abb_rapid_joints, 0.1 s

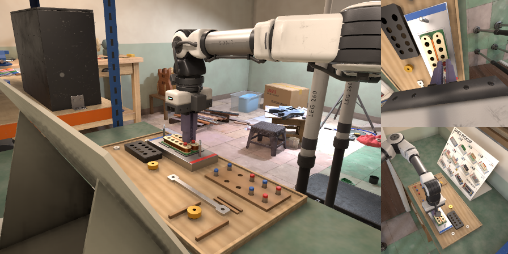R joints -25 99 90 118 82 86 -2, 595 -240 59, 0 0 -100, -100 2 0, 8. Torso joints 647. Camera 1039 274 316, -62 -71 -32, -76 65 1
MoveAbsJ [-25.3,99.0,90.1,118.1,82.1,85.9,-1.7], vmax, fine, tool0;
g_MoveTo 7.9;
Set_torso [647.5];

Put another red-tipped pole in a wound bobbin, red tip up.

g_MoveTo 22.9;
